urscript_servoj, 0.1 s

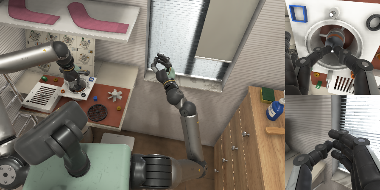R joints 19 37 9 130 -37 -32 149, 635 -261 230, 95 30 10, 30 -95 8, 0, tips 0 -8 145, 23 2 146, 0 6 147, -23 2 146. L joints 132 28 -121 99 -70 27 147, 575 165 87, 16 -2 -99, -97 17 -16, 1, tips 0 11 145, 23 -80 144, 0 -8 146, -23 -78 145. Torso joints 565. Base. Camera -184 -181 944, 63 -1 -77, 2 -100 2
servoj([0.3269, 0.6444, 0.1627, 2.2604, -0.6515, -0.5621, 2.5983]) # right
rq_move(255) # right
set_thumb([0.000, -0.008, 0.145]) # right
set_index([0.023, 0.002, 0.146]) # right
set_middle([0.000, 0.006, 0.147]) # right
set_ring([-0.023, 0.002, 0.146]) # right
servoj([2.3074, 0.4932, -2.1174, 1.7248, -1.2212, 0.4665, 2.5734]) # left
rq_move(253) # left
set_thumb([0.000, 0.011, 0.145]) # left
set_index([0.023, -0.080, 0.144]) # left
set_middle([0.000, -0.008, 0.146]) # left
set_ring([-0.023, -0.078, 0.145]) # left
set_torso([0.565])
set_base([0.000, 0.000, 0.0000])

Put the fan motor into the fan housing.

set_thumb([0.000, -0.006, 0.144]) # right
set_middle([0.000, 0.002, 0.146]) # right
servoj([2.2963, 0.4927, -2.1192, 1.7189, -1.2184, 0.4684, 2.5702]) # left
rq_move(254) # left
set_thumb([0.000, 0.002, 0.141]) # left
set_index([0.023, -0.081, 0.144]) # left
set_middle([0.000, 0.004, 0.141]) # left
set_base([0.000, 0.000, 0.0001])
